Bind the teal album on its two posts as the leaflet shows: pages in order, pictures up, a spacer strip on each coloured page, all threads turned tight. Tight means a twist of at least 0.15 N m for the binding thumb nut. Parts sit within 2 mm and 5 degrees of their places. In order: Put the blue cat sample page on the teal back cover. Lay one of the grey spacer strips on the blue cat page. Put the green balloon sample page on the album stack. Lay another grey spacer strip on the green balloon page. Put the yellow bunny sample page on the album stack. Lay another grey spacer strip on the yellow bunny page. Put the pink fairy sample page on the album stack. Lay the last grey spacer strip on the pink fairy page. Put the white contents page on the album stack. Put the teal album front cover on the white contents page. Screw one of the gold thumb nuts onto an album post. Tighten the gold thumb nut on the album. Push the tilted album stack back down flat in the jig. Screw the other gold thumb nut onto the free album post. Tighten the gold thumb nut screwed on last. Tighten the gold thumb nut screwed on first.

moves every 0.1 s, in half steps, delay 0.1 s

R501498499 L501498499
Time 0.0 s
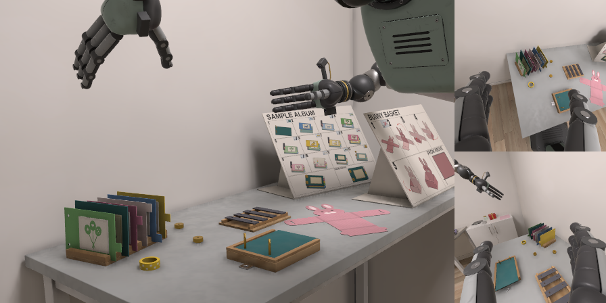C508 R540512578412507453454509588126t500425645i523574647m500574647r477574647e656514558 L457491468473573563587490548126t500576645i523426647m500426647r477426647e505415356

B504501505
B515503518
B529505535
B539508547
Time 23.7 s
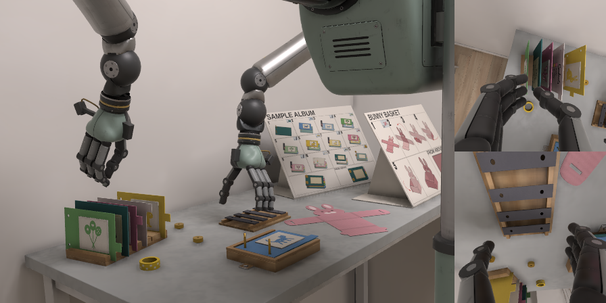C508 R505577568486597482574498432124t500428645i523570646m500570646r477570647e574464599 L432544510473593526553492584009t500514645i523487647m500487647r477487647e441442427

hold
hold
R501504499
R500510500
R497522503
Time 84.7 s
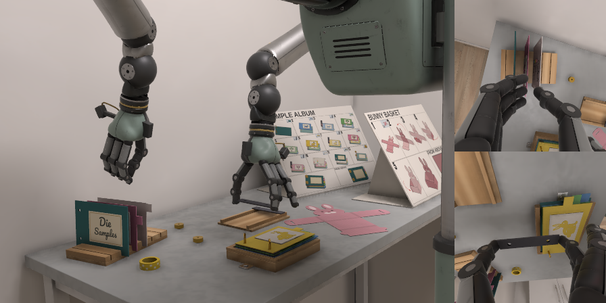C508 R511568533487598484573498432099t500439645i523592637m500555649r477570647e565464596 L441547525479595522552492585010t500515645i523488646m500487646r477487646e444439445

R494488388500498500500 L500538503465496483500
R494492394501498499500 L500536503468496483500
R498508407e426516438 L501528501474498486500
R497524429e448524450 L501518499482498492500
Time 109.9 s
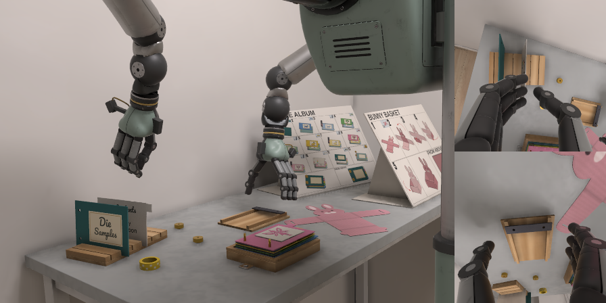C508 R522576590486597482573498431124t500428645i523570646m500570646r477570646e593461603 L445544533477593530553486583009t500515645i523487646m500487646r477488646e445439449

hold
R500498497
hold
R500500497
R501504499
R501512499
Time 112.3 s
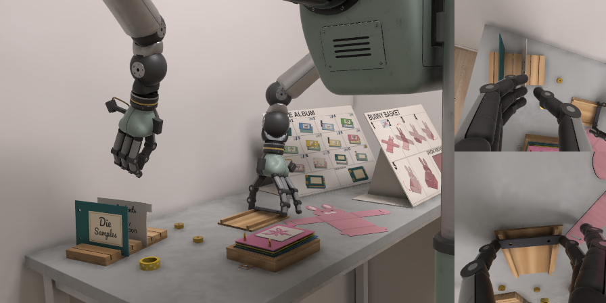C508 R522586591486597482573498431098t500441646i523588639m500556649r477570646e590467602 L445544533477593530553486583009t500515645i523487646m500487646r477488646e445439449

Rt500509501i500503499
Ri500503498m500492501
Ri500503498m500491501
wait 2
R500486497
R500470497
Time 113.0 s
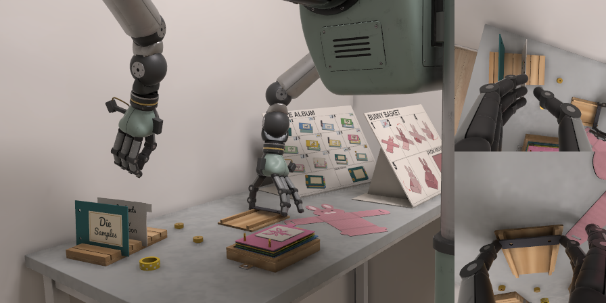C508 R522586590486597482573498431097t500442646i523592637m500557648r477570646e590467602 L445544533477593530553486583009t500515645i523487646m500487646r477488646e445439449

R500444492
R498428477
R492442439e496470501
R489466403500498500500
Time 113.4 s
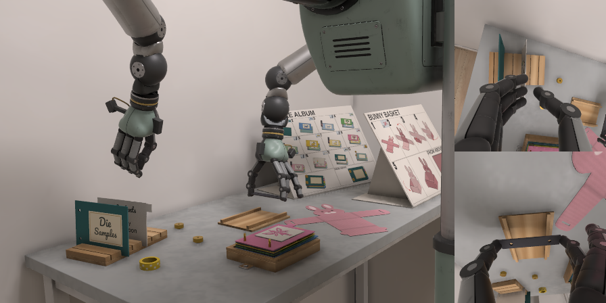C508 R521573584486597482572498431097t500442646i523592637m500557648r477570646e593460603 L445544533477593530553486583009t500515645i523487646m500487646r477488646e445439449

R484480386
R481486380
R484488381
R486488379e427504483
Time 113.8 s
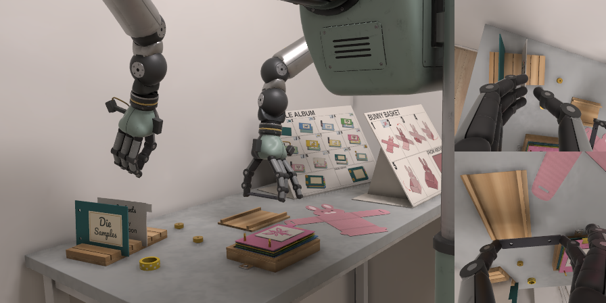C508 R518570562486597482573498432097t500442646i523592637m500557648r477570646e587461602 L445544533477593530553486583009t500515645i523487646m500487646r477488646e445439449

R484488381 L501506499494500497500
R484488381 L500516500486500494500
R486488382 L499528501476498489500
R486488382500498500500 L499534501468496486500
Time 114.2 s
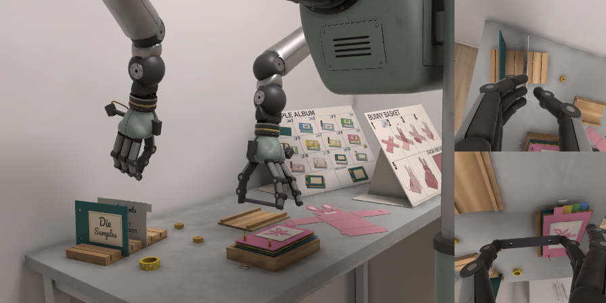C508 R514568536486597482573498432097t500442646i523592637m500557648r477570646e570462598 L445547533480595523553490584009t500515645i523487646m500487646r477488646e446439452

R484488381e399506444 L500536503465496483500
R486492385 L501536501467496485500
R488504399 L501528501472498488500
R490520419 L501518501481498491500
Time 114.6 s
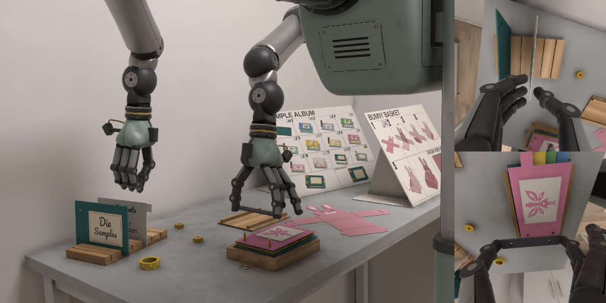C508 R510567508486598483573498432097t500442646i523592637m500557648r477570646e545466583 L445556533493600496550507586009t500515645i523487646m500487646r477488646e453446471

R496528452 L503508500
R501528483 L501500499497500500500
R503516497
hold
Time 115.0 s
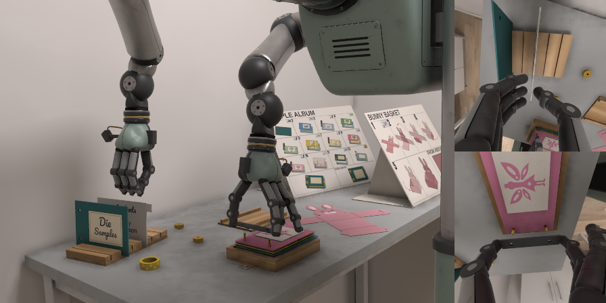C508 R509573502486597482574498432097t500442646i523592637m500557648r477570646e540471578 L445557533495599491550510586009t500515645i523487646m500487646r477488646e455448474

hold
hold
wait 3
R503498500
hold
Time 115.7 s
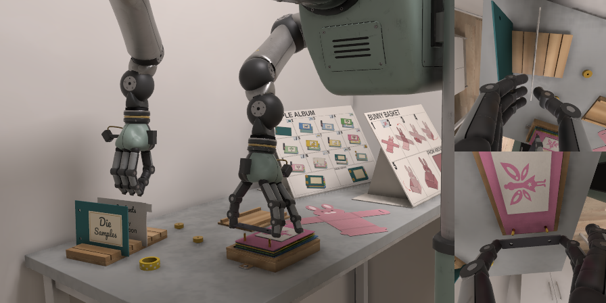C508 R509573502486597482574498432097t500442646i523592637m500557648r477570646e540471578 L445557533495599491550510586009t500515645i523487646m500487646r477488646e455448474

R503500500
hold
hold
R501498499
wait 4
R503504500 L501506499
R504510502 L501514499501500499500
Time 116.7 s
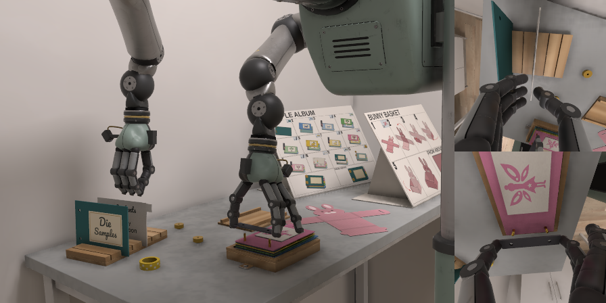C508 R509573502486597482574498432097t500442646i523592637m500557648r477570646e541471578 L445557533495599491550510586009t500515645i523487646m500487646r477488646e455448474

R504512502 L503522497
R504510502 L501528499503500500500
R503508500 L503526500e496532498
R501506499 L503518497e496530498
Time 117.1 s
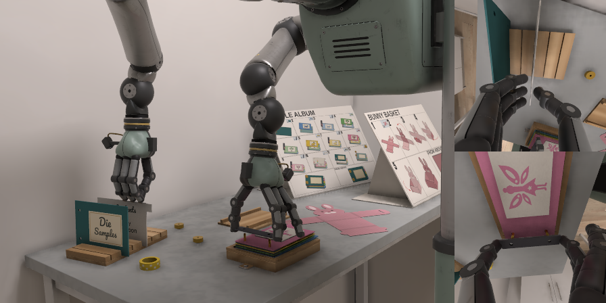C508 R510575503486597482574498432097t500442646i523592637m500557648r477570646e541473578 L445562533495600492550509586009t500515645i523487646m500487646r477488646e455451475

L502512496
L501506499
L503504497
R503498500
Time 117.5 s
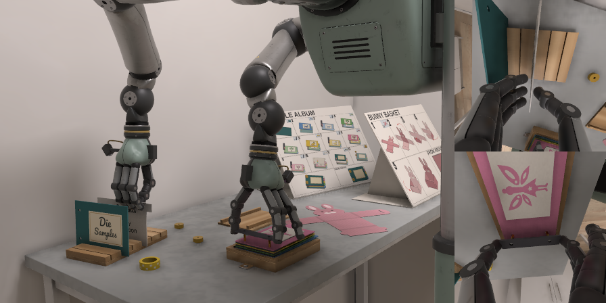C508 R510576503486597482574498432097t500442646i523592637m500557648r477570646e541474578 L445566533495600493550509586009t500515645i523487646m500487646r477488646e454455474

L501498499
hold
hold
R501500499501498499500
hold
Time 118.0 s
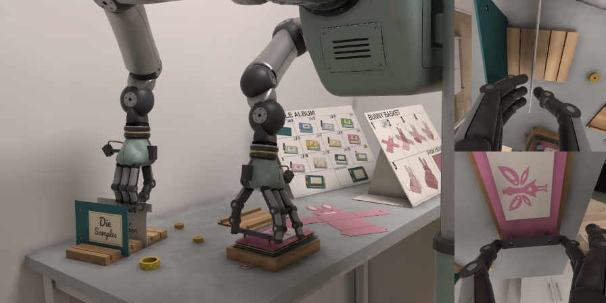C508 R510576503486597482574498432097t500442646i523592637m500557648r477570646e541474578 L445566533495600493550509586009t500515645i523487646m500487646r477488646e454455474

R501502499
R501502499
R501504499
R501504499
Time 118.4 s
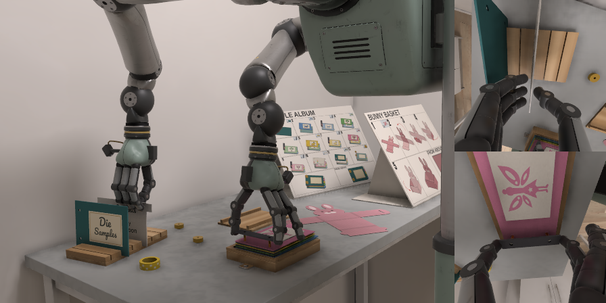C508 R510577503487598483574498433097t500442646i523592637m500557648r477570646e541474578 L445566533495600493550509586009t500515645i523487646m500487646r477488646e454455474

R503506497
R501506499
hold
hold
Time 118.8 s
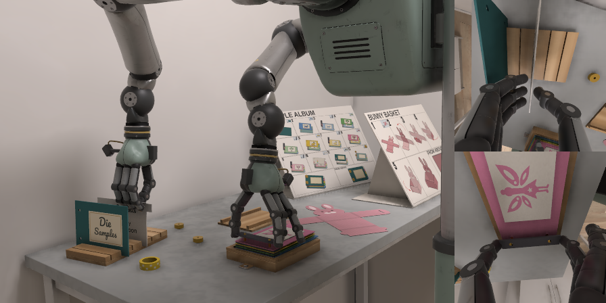C508 R510578503487598483574498433097t500442646i523592637m500557648r477570646e541475578 L445566533495600493550509586009t500515645i523487646m500487646r477488646e454455474

hold
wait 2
R501506499
R501512499
R503510497
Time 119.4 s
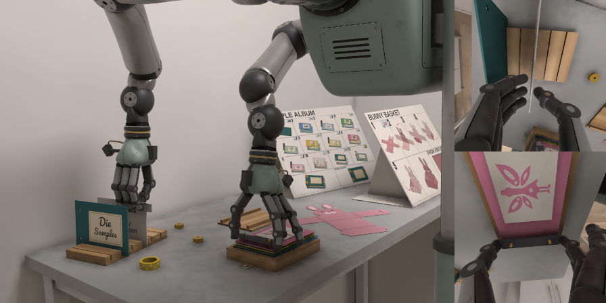C508 R510579503487598483574498433097t500442646i523592637m500557648r477570646e541476578 L445566533495600493550509586009t500515645i523487646m500487646r477488646e454455474

R501506499
hold
hold
hold
hold
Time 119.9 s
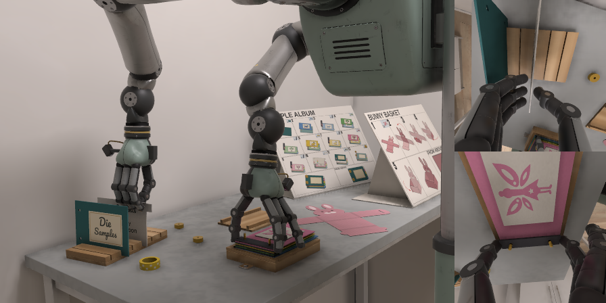C508 R510581503487598483574498433097t500442646i523592637m500557648r477570646e541477577 L445566533495600493550509586009t500515645i523487646m500487646r477488646e454455474

hold
R501500499t500504501m500495501 Lt500496499i500502500m500503500r500503500
R501502499t500499500m500500501 Lt500494499i500504500m500505500r500504500
Rm500501500r500501500 Lt500495500r500504500
Rt500499500 Lt500496500i500504500m500505500r500505500
R503494497t500499500m500501500r500502500 Lt500496500i500504500m500505500r500505500
R503490497t500498500r500502500 L501496499t500501500i500504500m500502500
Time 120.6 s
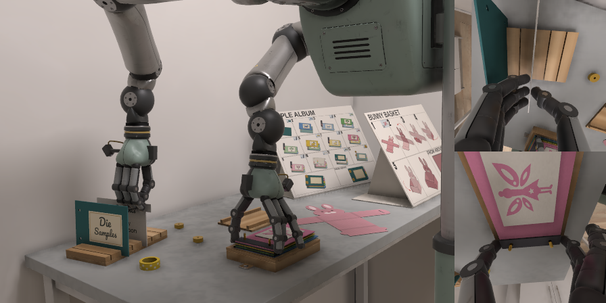C508 R510581503487598483574498433101t500440646i523592637m500559648r477571646e541477577 L445566533495600493550509586000t500510645i523491646m500492647r477492647e454455474

R501482499t500494501i500499501m500505500r500503500 L501486499t500499500i500500501r500501500
R501472501t500489500i500491505m500510499e501476507 L503472500t500493497i500502499m500503498r500503498
R501462501t500488499i500487507m500511499e500470506 L503446500t500485493i500505497m500506497r500505497
R499456499500498503500i500487507m500509498e498464504 L504422499t500482491i500507496m500508496r500508496
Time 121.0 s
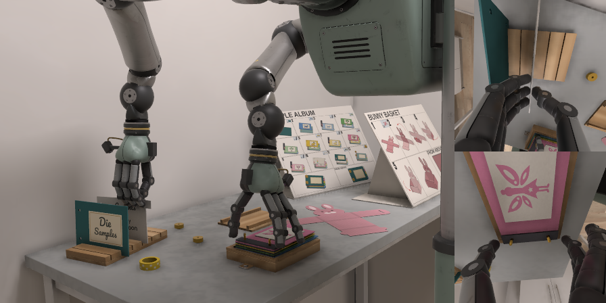C508 R510576503487598483574498433116t500432647i523588639m500566648r477575646e541473578 L445562533495600493550509586000t500510645i523493647m500493647r477494646e454451473

R493448498503490509500t500495499i500490506m500506499e500464506 L504400502m500508496
R486444502505482514500t500497499e503462506 L506388500499496499500i500508497m500509496
R479448504506476519500i500496502r500499500e504462507 L513388499499486496500
R474454505508470523500e507462507 L521400496500474492500e510444488
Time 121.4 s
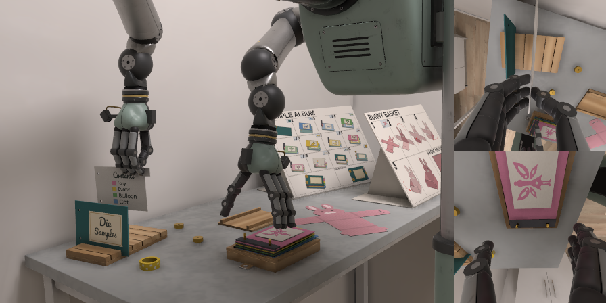C508 R508566503482597483579504439126t500426645i523577646m500574647r477575646e541466579 L445543533496600493549508587000t500508644i523493646m500494646r477494646e454440470

R472456505509468524500 L531438495501454483500e502472487
R472456505508468526500i500499500 L537478493501438477500e493494484
R470456503508468526500t500499500 L534498493502432476500e482514478
R469456505510468526500 L530498494501430477500
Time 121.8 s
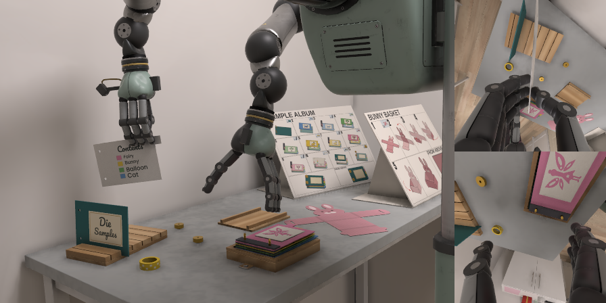C508 R501556504469594483589522459126t500425645i523574646m500574647r477574646e542458581 L451529532509599494519504598000t500508644i523493646m500494646r477494646e454433466

R472456505513468526500 L527500491498430474500
R473456503515470525500 L520502489494434473500
R473456503518470525500 L513504488487434471500e485526481
R472456505516472526500 L508504488483436470500e488524484
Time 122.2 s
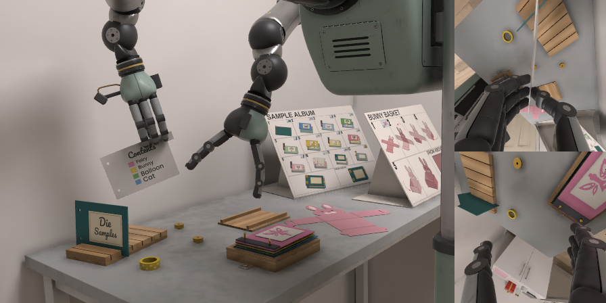C508 R493545506454587483589544488126t500424645i523574647m500574647r477574646e545451583 L457529531532595503463510592000t500508644i523493646m500494646r477494646e447441456

R472458505516472526500 L503506486483436470500e485538481
R472462505518474525500 L499512482481436468500e481548471
R469474502513478520500 L497516476478438468500e487540474
R468488497511482517500 L494520470473440468500e489534477
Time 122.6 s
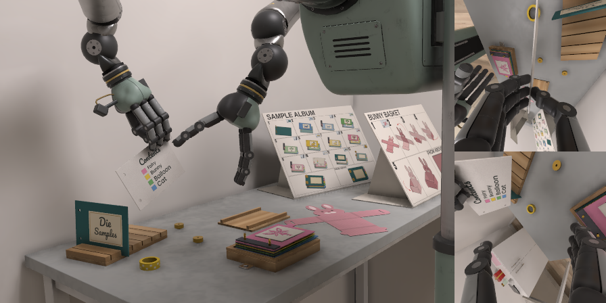C508 R487537507443581484580559510126t500424645i523574647m500574647r477574646e547448584 L458530528548587508432531567000t500508644i523493646m500494646r477494646e444447451

R473504495507488510500 L495526469469444466500e492540486
R482514495 L497534465466448463500e495540491
R489512497500498503500 L497536459465448462500e496544484
R496508498 L500534456466450463500
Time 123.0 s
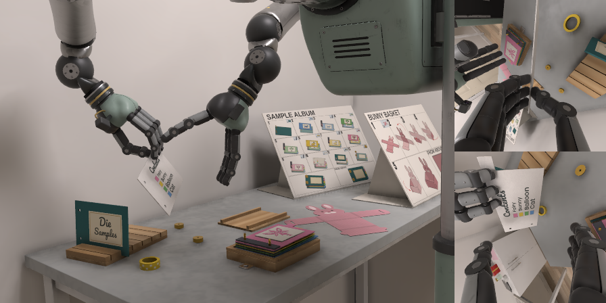C508 R481537506439577482574564521126t500424645i523574647m500574647r477574646e547450584 L456536522565575514425562523000t500508644i523493646m500494646r477494646e442455446

R500502497 L514514465473460471500
L528494474478470479500
R504498499 L530482488488484490500
L524478499
